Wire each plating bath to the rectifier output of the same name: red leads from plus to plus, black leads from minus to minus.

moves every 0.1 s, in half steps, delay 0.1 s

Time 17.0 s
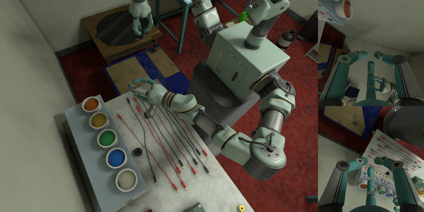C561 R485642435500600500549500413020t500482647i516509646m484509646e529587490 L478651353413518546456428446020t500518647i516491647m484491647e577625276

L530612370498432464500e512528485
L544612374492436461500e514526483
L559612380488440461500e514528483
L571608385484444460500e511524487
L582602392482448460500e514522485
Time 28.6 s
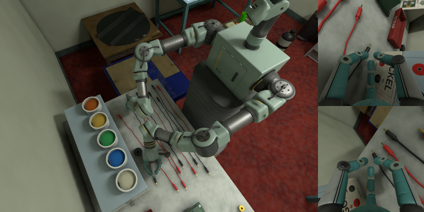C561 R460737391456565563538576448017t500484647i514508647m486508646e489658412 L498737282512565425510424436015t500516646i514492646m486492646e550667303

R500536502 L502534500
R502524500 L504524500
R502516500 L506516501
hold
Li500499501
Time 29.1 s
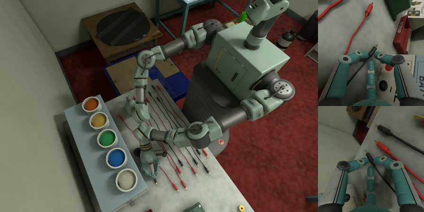C561 R460743391462563568531578446016t500484647i515507646m486507646e491665408 L497743282521563425517422440016t500516647i514493646m486492646e547674312

Rm500503501
R502504502i500504501 Lm500498501
Ri499505501m499504502 Li501497501
Rt500504500i496502501m502502502 Lt500495500i497499501m503499501
Rt500505500i495501500m503501501 Li496500501m504500501
Rt500505500i494500500m504500501 Lt500495500m504501501
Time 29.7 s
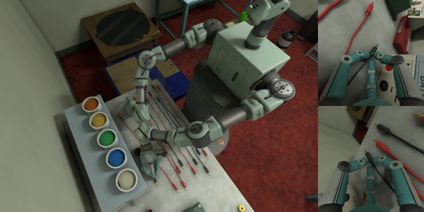C561 R460744391461563568531578445013t500486647i514505647m487505646e491665407 L498744282520563425517422440012t500514647i513495646m487494646e547675312

Rt500501499i497502499m502501499 Lt500498499i498499499m502499499
Rt500504498i494499498m506499498 Lt500495498i494502497m506501497
Rt500504498i494499498m506499498 Lt500495498i494502497m506501497
hold
R504496502 L504496502
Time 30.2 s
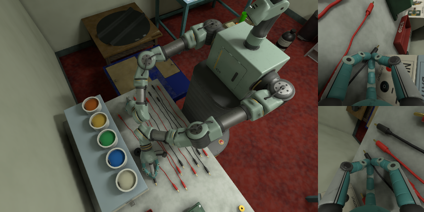C561 R460744391461563568531578446003t500490646i509502645m491503645e491665407 L498744282521563425517422440003t500509646i509497645m491496645e547675312

R504492502 L504492502
R504488502 L504488502
R502482500 L504482502502500500500
R502470498496500500500 L510468505504500502500
R504456496494500497500 L515456510508500503500
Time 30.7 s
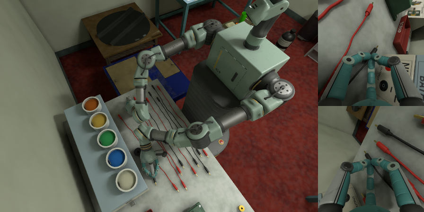C561 R460743391462563568531578446003t500491645i509503646m491503646e491665408 L497743282521563425517423439002t500508646i509496645m491496645e547674312

R505438494488500495500 L526436519514500503500
R507428493485500490500 L535428528518500504500
R505438494487500493500 L534438524516500504500
R504460496
hold
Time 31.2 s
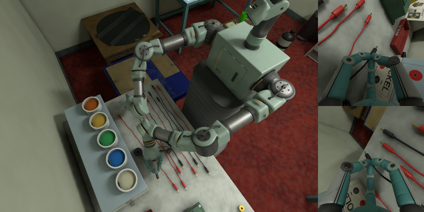C561 R460733390464569563534572440003t500491645i509503646m491503646e489655412 L502733286519570431519428433002t500508646i509496645m491496645e550664302

L506492503
hold
hold
R504488500498490502500 L517494508500502500500
R506480499498478502500 L531492515498506500500
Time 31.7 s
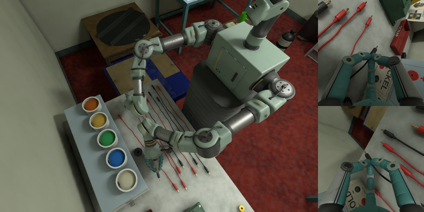C561 R460732389465570562535572439003t500491645i509503646m491503646e488654413 L502732286519571432519429432002t500508646i509496645m491496645e551662300

R513476495498466504500e491494527 L546488525496516502500
R517476488497456506500 L553488530496526502500
R524478480497452508500 L553486530496536504500
R529476475497450508500 L550486525494540501500
R536476468497448508500 L540482522494542503500
